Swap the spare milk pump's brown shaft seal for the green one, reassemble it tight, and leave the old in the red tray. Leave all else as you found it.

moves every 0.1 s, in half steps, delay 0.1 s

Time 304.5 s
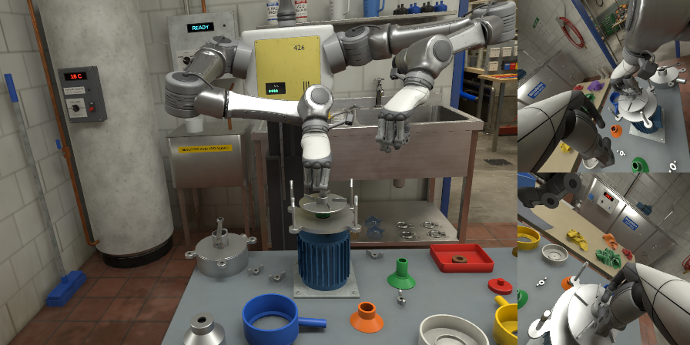C519 R532589462499600499485499401002t517537621i519564623m507547573r489545565e448528502 L574564463500600501577500564009t517467622i518431624m507453580r489457572e662499533

R498498500502414500500i499504500
R496498500502390500500t500499500i499504501
R496500500502384500500t500501500e435450512
R496500502502384500500t500501500i500501501
R498500504502386498500
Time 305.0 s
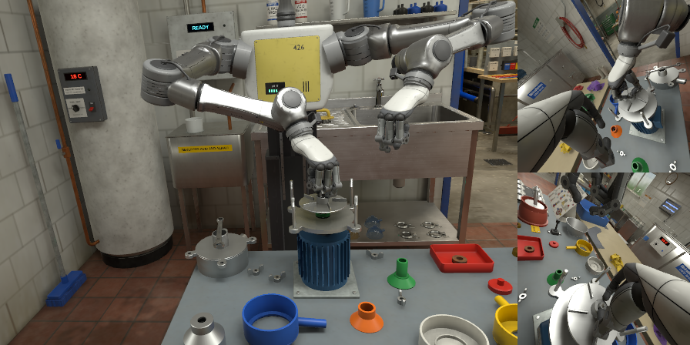C519 R532590462498600500561501421007t517535621i518569624m507547573r489545565e434519504 L573564463500600501577500564009t517467622i518431624m507453580r489457572e662499533

R500496502502406496500t500499501i500499500m500500501r500500501e525394490 Le498500496
R500496498502430496500
R498496496500444498500i500498500e549434489
R498496498500446500500e522506494
R500498504500434500500e500592496 Le497506494
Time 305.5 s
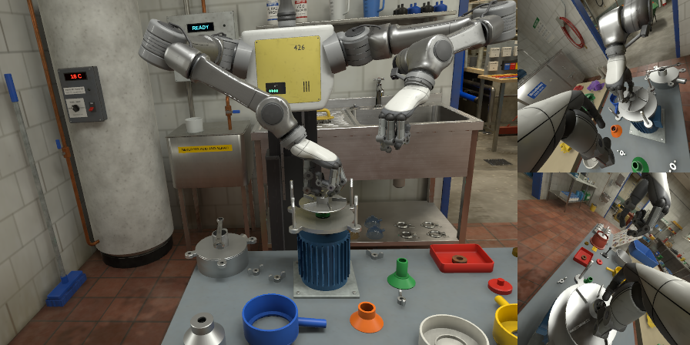C519 R532589461499600499598501480007t517535622i518568624m507547574r489545566e439497503 L574564463500600501577500564009t517467622i518431624m507453580r489457572e662498533

R499498506502418502500m500500501e508636497
R497498506502422500500r500499501 Le498498496
R499498506502452500500m500500502r500499502
Rt500499500m500500502r500499502
Rm500500502
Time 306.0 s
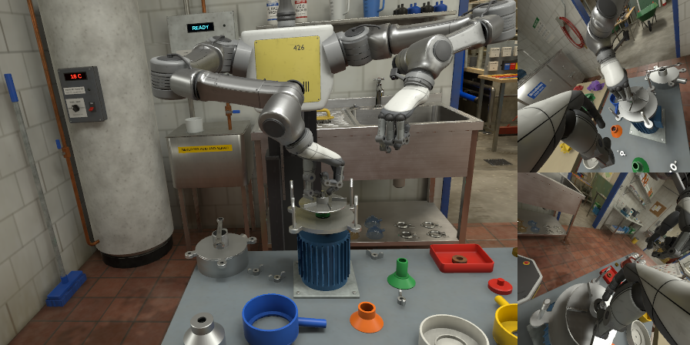C519 R532589462500600499595501532007t517534622i518568624m507547576r489544568e442516502 L574564463500600501577500564009t517467622i518431624m507453580r489457572e662498533

R496498502i500500499m500500502r500500502
Rm500500502r500500502
Rm500500502r500500502
R498500500m500501502
Rr500500501
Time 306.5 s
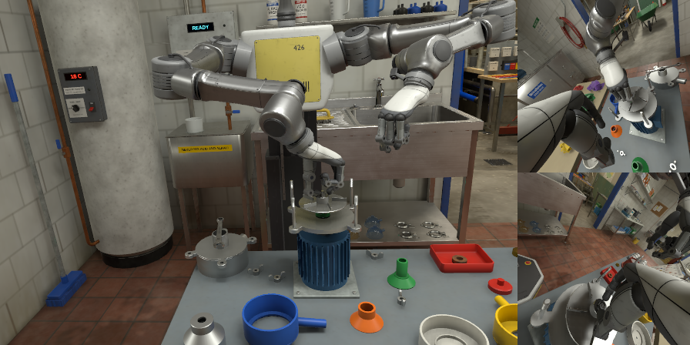C519 R532589462499600499595501532008t517534622i518569623m507546579r489543570e442517502 L574564463500600501577500564009t517467622i518431624m507453580r489457572e662498533

hold
hold
R496498504500502498500t500502500i500498500m500500501
Rt501504501i501496501
R496498504502504500500i500498500
R498498502502504500500t501504500i500500499
